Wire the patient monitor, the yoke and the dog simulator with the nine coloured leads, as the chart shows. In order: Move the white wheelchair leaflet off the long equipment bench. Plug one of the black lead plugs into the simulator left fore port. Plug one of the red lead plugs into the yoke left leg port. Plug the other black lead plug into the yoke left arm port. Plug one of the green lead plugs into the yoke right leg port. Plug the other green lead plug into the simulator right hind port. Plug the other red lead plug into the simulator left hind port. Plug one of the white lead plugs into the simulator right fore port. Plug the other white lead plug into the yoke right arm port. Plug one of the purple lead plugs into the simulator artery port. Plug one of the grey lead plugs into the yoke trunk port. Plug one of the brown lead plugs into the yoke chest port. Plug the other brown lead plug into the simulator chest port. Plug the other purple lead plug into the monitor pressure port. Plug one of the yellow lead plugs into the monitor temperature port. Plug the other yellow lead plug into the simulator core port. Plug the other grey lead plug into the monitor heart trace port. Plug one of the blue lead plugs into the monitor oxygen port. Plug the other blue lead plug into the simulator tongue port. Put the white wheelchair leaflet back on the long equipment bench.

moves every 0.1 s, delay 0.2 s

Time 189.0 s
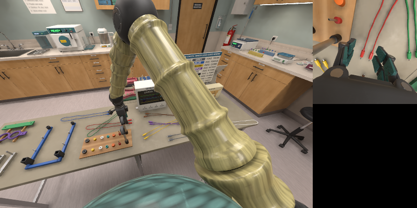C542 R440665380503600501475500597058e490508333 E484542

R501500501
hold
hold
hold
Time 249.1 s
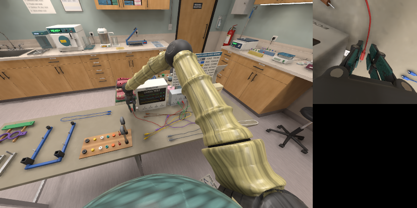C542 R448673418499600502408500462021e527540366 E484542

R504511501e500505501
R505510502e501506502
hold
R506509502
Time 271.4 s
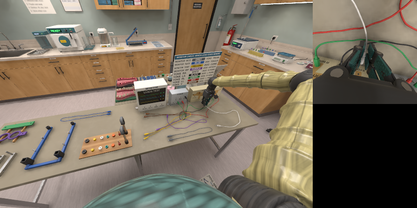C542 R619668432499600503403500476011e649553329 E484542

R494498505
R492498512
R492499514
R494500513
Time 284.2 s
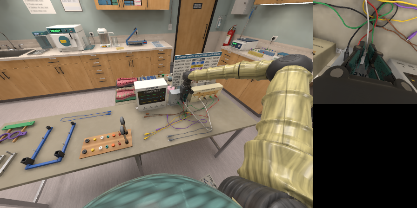C542 R565655431499600501403500475011e632547344 E484542

hold
hold
hold
R498500506
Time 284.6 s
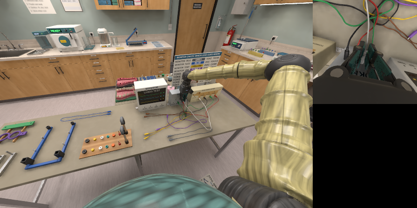C542 R565655432500600502403500476011e631546345 E484542

R498500507
hold
R499500506
R500500503
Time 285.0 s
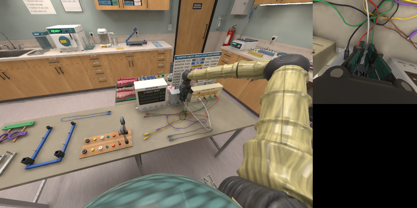C542 R564655433500600501403500476011e631546346 E484542

R500500499501500500500
R500500499
R500500499500500500511
R501500499
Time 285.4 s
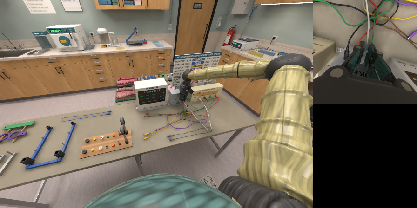C542 R565655432500600502403500476011e631546344 E484542

hold
R500499499
hold
hold
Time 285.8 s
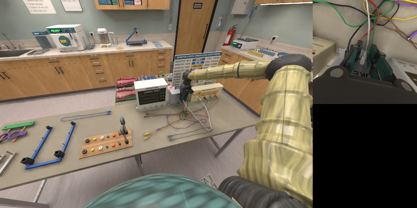C542 R565655432500600501403500476023e632546344 E484542

hold
R498500500
R498499500
R499494499
R501488495
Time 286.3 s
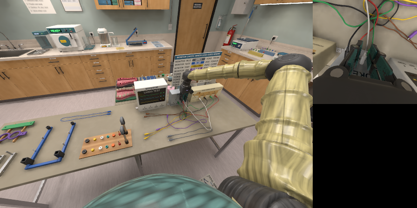C542 R565655432500600501403500476023e631546344 E484542

R503480484
R502475472500501500535e522492479
R487484461500505500500e517493483
R468498457500510500500e503491494
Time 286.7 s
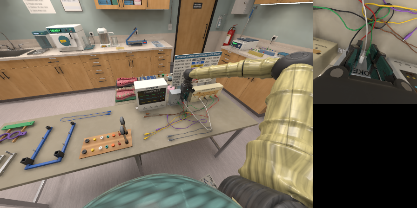C542 R565646423500600502403500478034e637543339 E484542

R454508460500512500500e488490506
R449513463499513500500e479489513
R449515463499514500500e474491517
R452517465500514500500e471492519
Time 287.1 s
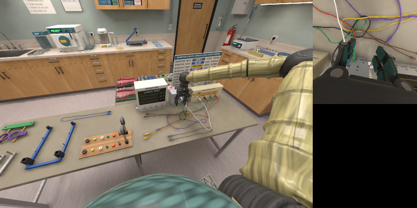C542 R549649408500600502400500493058e634538340 E484542

R457522470500512501500e470496520
R464527476499509501500e472502520
R479527487499505501500e480506515
R493524495e489510510
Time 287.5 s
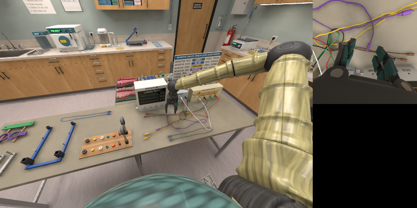C542 R529660394501600502401501512058e621537348 E484542

R499514499e496508505
Re501504501
hold
hold
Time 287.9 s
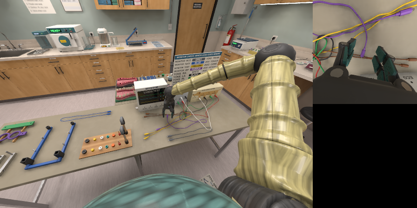C542 R528665394500600501401500513058e618539351 E484542

R500500500
hold
R500500501
hold
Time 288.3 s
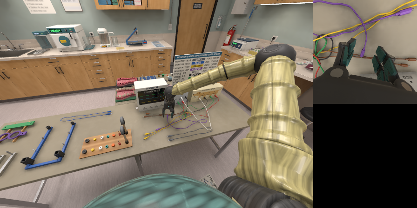C542 R528665394500600501401500513058e618539351 E484542

hold
hold
R500506501500500500463
R500512502
R499515503
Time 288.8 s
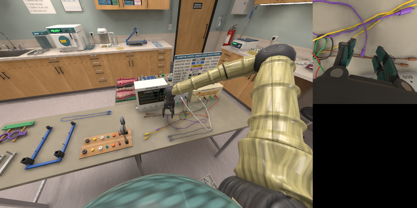C542 R528666394500600502401500513056e618540352 E484542

R499515503
R500514501e496508505
R500513500e497508504
R500512500e497507504
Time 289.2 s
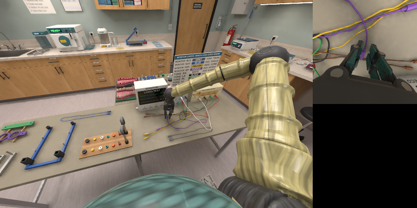C542 R528672395500600501401500513020e615543354 E484542

R499509500e497505503
R499506500e498503502
R500505499e500503501
R500504499501500500490
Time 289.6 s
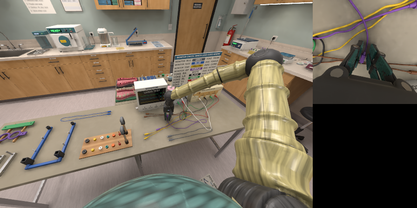C542 R528677395500600501401500512021e614545355 E484542

R500504499500500500490
R500504500500500500491
R500504500500500500494
R500504500500500500494
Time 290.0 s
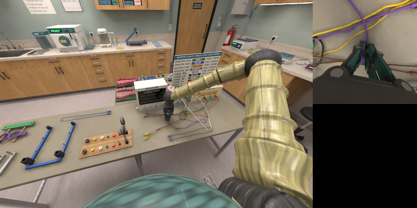C542 R528677395500600501401500512012e614545356 E484542

R500504500500500500494
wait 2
R500499500
R500493500
R500478500e507490493
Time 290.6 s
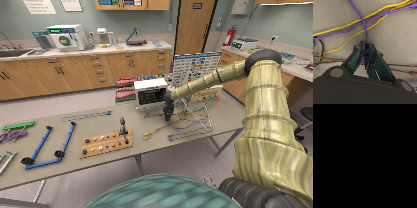C542 R528677396500600501401500512011e614545355 E484542

R503465500e513485488
R518462505501499500500e524486481
R535468511500497500500e535493475
R549479515499495500500e540502473
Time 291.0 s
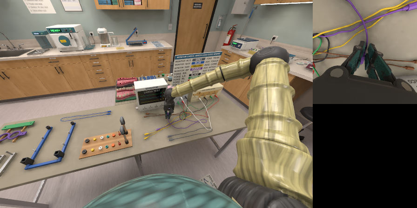C542 R530667396500600502401500512011e621540350 E484542

R556490517500495499500e540508473
R557494518500495499500e537511474
R556494518500495499500e533511475
R557494517500495499500e531512475
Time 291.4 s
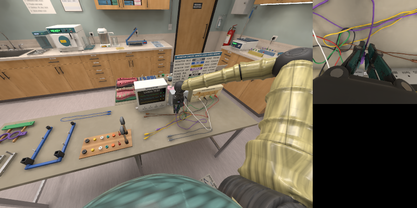C542 R551659402499600502400499505011e638542337 E484542

R558495518500495499500e528513476
R557495518500495499500e525512477
R556494518500495499500e522512479
R556494518500494499500e520511480
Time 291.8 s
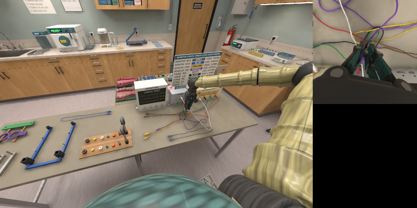C542 R577656410499600501400499498011e651548326 E484542

R557494518501494499500e517513483
R557493518501495499500e515511484
R557494518500495499500e511510488
R557494518500495499500e508508491
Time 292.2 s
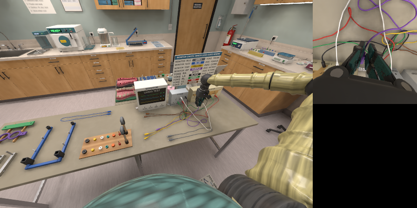C542 R602654418499600502401499489011e659554318 E484542

R556493518500495499500e506508494
R555492518500495499500
R553494519501495499500
R542501523501496499500
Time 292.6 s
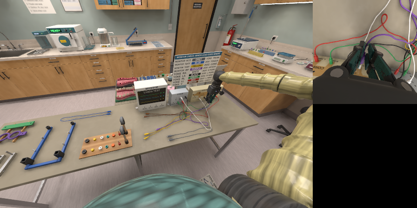C542 R627651425499600501402499481011e661557315 E484542

R526507527501497499500
R508509526
R497508518
R492503508
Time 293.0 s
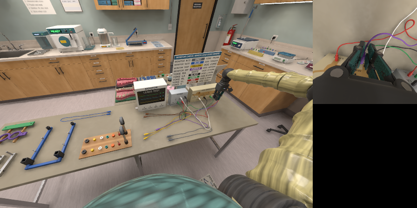C542 R642654436498600501403499476011e654557321 E484542

R493498502
R494496499500500499500
R495497498
hold
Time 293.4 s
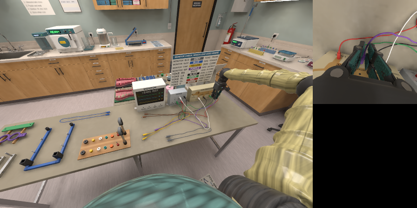C542 R638656438499600502403500476011e648556323 E484542

hold
hold
R495503506e493511512
R492506514
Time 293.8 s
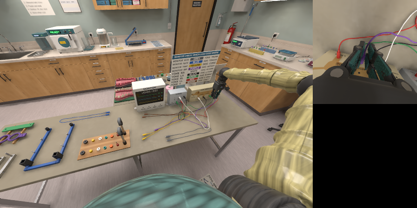C542 R637655438500600502403500476011e648555323 E484542

R493505516
R495502513
R497500508
R499500506
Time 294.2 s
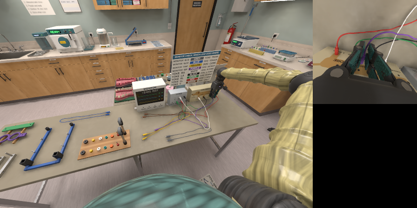C542 R635656444500600501403500476011e644556329 E484542

R499501504
R499501504
R500501504
R500501505
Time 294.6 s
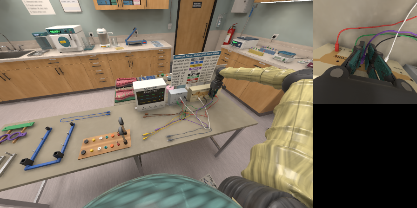C542 R636656447500600501403500476011e644556333 E484542

hold
hold
R501499501
R502496498
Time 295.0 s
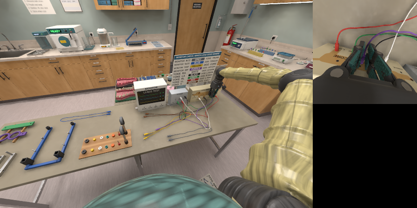C542 R639656448500600501403500476011e645557335 E484542

R502496498
hold
R499498500
R498497502
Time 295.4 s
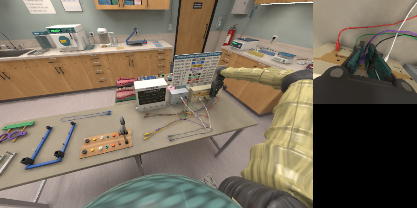C542 R639655448500600502403500476011e646557333 E484542

R497497503
R496497504
R495497504
R495498504
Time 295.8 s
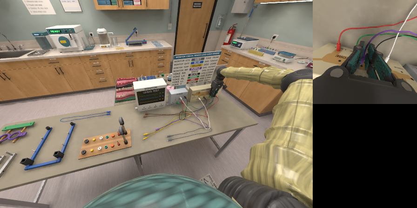C542 R638655448499600501403500475011e643556334 E484542

hold
hold
R497502500
R497506497
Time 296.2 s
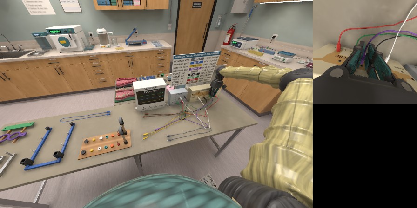C542 R637655448500600500403500476011e643556334 E484542

R498506497
hold
R499501501
R500500502
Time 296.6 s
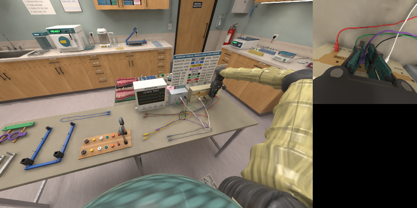C542 R637657447500600502403500476011e644556332 E484542

R499500503
R499501504
R499501504
R498501505
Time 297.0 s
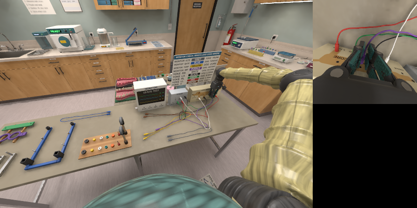C542 R638657448500600501403500476011e644557334 E484542

hold
hold
R500498501
R501495498
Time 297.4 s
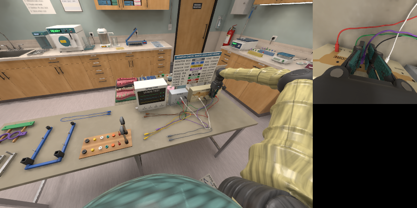C542 R640657449500600501403500476011e646557336 E484542

R500495498e506502495
hold
R498498500
R498498502
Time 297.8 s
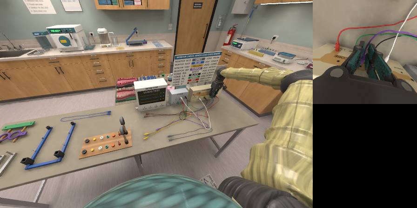C542 R639656448500600501403500476011e646557333 E484542

R498497503
R497497504
R496498504
R495498504
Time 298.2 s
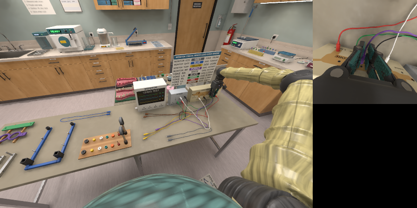C542 R638656448500600500403500475011e643557334 E484542

hold
hold
R497495500
R498492497
